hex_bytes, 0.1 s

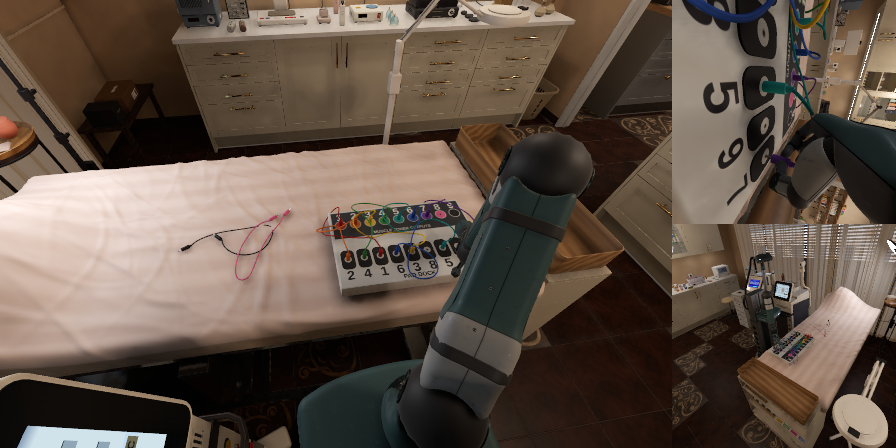R 439 722 566, 73 65 22, -29 0 96, 1, tips 18 36 106, 18 58 107, 7 45 64. Base. Head -12 49. Camera 798, 0 75 66, 100 0 0

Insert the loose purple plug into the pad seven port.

80D7FA808800800800FFF7F17E980C7FB8198197F38027F2800800800800800
